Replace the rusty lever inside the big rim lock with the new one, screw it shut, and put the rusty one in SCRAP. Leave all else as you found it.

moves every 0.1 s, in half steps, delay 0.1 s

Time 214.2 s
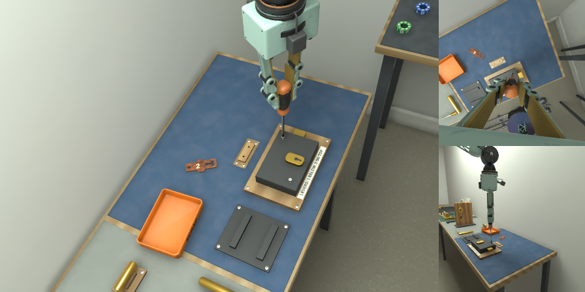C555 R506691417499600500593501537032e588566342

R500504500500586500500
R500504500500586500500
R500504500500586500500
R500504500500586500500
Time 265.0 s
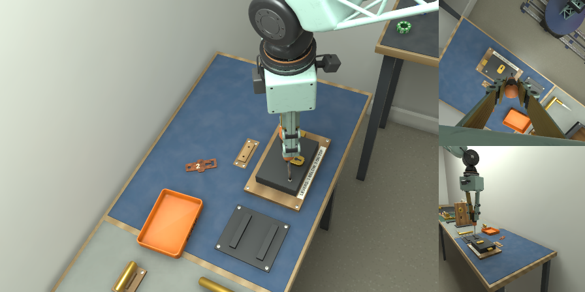C555 R508692386501600500486500401032e590550323

R502504499500586500500
R500504500499586498500
R500504500498586501500
R500504500498586501500
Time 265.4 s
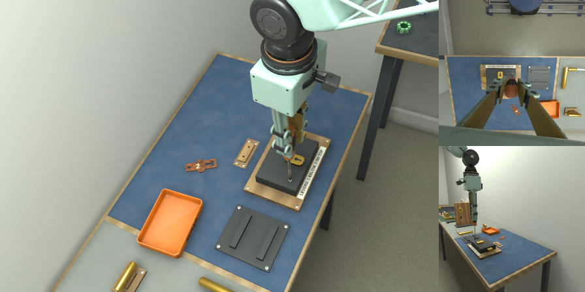C555 R508692386501600500432500427032e590550323

R500504500500586500500
R500504500499586498500
R500504500499586498500
R502504499500586500500
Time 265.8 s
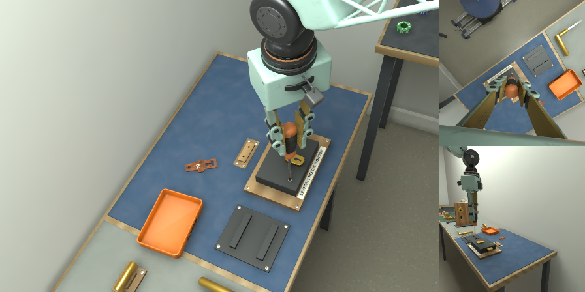C555 R508692386500600499402500480032e590550323

R502504499500586500500
R500504500499586498500
R500504500499584498500
R499504498500586500500
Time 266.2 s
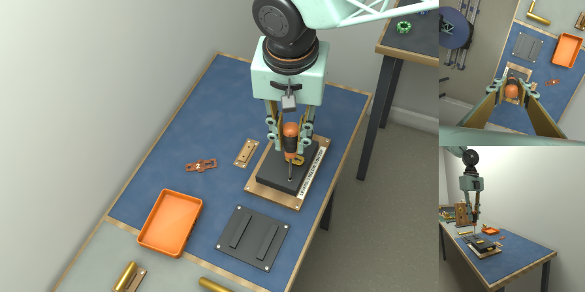C555 R508692386500600499408500540032e590550323

R501504497500586500500
R500504500500586500500
R500504500497586499500
R500504500500586500500
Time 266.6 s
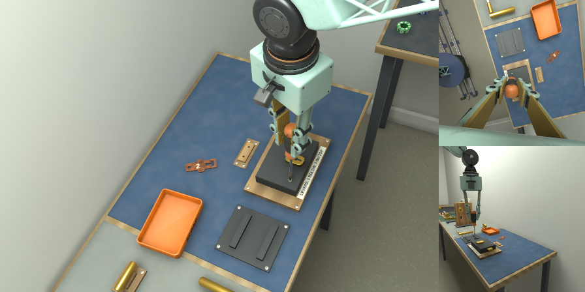C555 R508692386499600500448500586032e591550323

R500504500500586500500
R499504498500586500500
R500504500499586498500
R498504501499584498500
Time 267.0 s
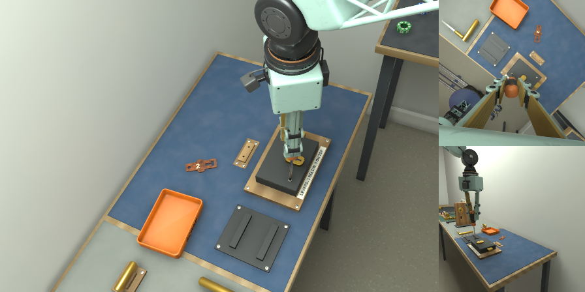C555 R508692386499600500507500600032e591550323

R500504500500578500500
R500504500500548500500
R500504500500518500500
hold
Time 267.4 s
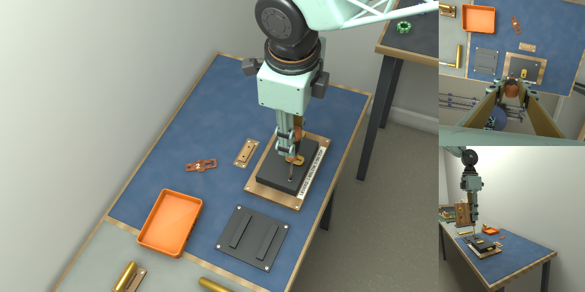C555 R508692386499600500542500591032e591549323

hold
R499496498500484500500
R499488498500466500500
R500488500500444500500
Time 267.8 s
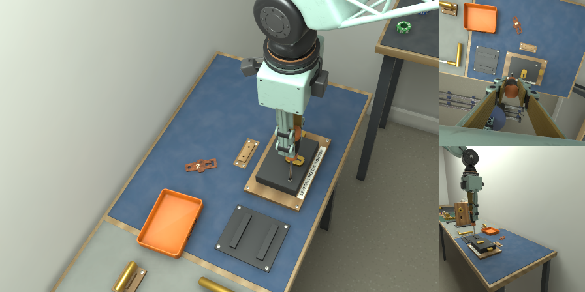C555 R508691386499600500532500595032e591549323

R500494500500428500500
R500500500500418500500
R500500500500418500500
R500498500500416500500
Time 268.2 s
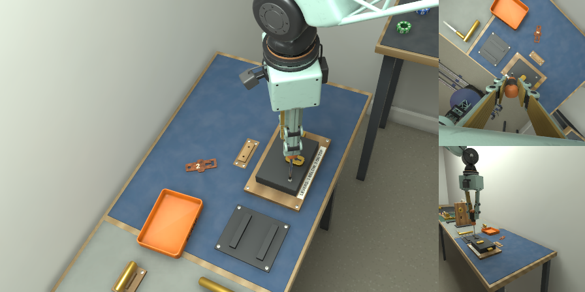C555 R508690386499600500477500597032e591549323

R500500500500414500500
R500500500500414500500
R500500500500414500500
R500500500500414500500
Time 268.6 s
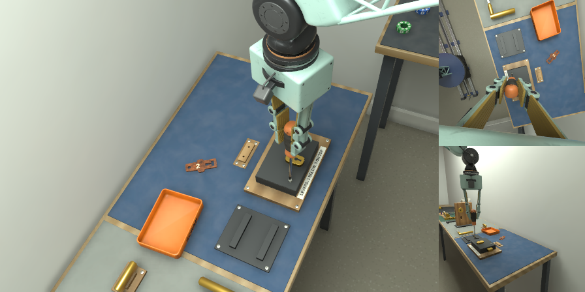C555 R508690386499600499425500566032e591550323

R500500500500414500500
R500500500500414500500
R500500500500414500500
R500500500500414500500
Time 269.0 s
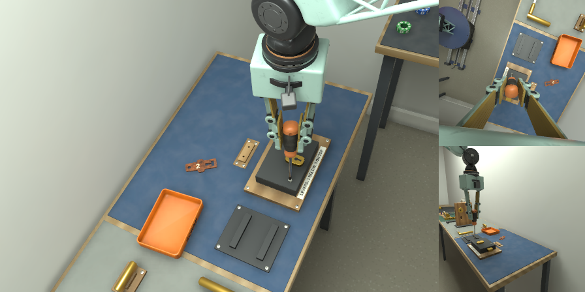C555 R508690386500600499400500509032e591550323

R500498500502412499500
R500498500502412499500
R500498500500414500500
R500500500500414500500
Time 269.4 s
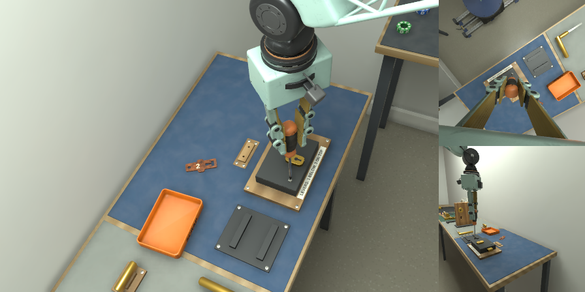C555 R508690385501600500414501449032e590550323

R500500500500414500500
R500500500500414500500
R500500500500414500500
R500500500500414500500
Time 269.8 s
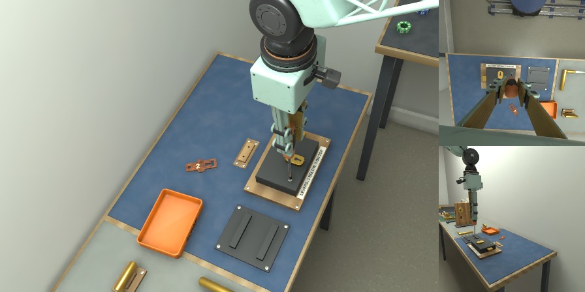C555 R508690386501600500460500408032e590550323

R500500500500412500500
R500498500500412500500
R500500500500414500500
R500500500500414500500
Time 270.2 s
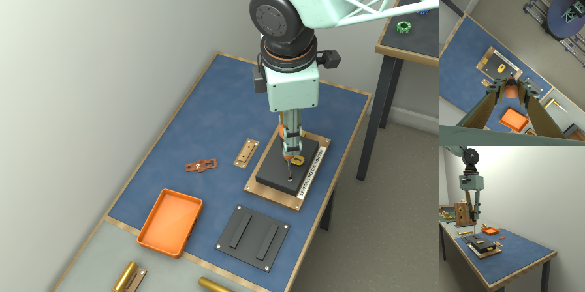C555 R508690385501600500522500402032e590550322

R500500500500414500500
R500500500500414500500
R500500500500412500500
R500500500500414500500
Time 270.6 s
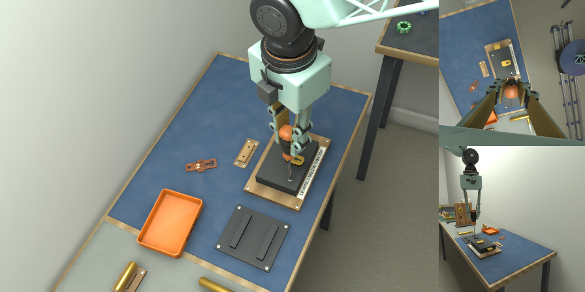C555 R508690386500600501575500434032e590550322

R500500500500418500500
R501504502500442500500
R501512502500476500500
R500512500500522500500
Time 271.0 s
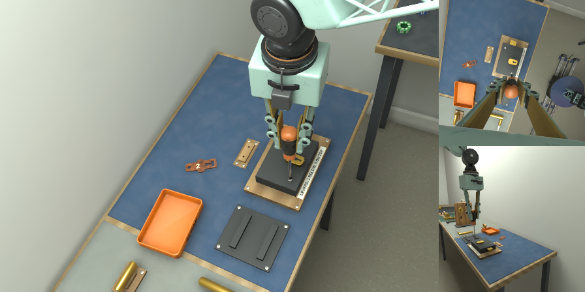C555 R508691386500600501595500470032e590550323

R502506499500560500500
R502504499500580500500
R500504500500586500500
R500504500499586498500
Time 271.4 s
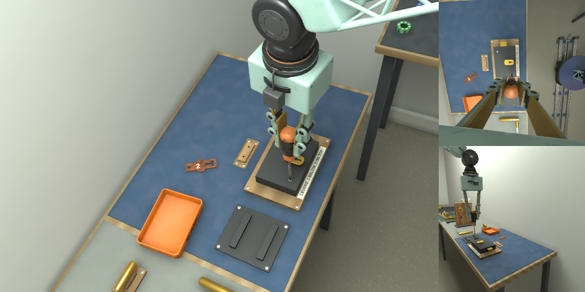C555 R508692386500600501569501428032e590550323

R500504500499586498500
R500504500500586500500
R502504499500586500500
R500504500500586500500
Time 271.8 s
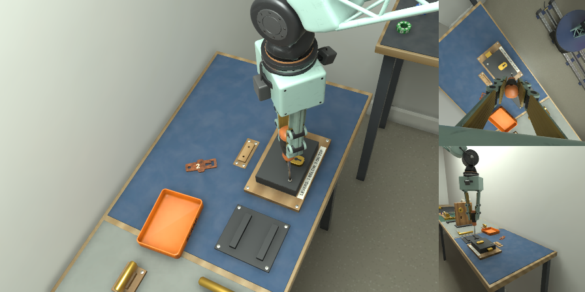C555 R508692386501600501515500401032e590550323

R500504500500586500500
R500504500500588500500
R500504500500588500500
R500504500500586500500
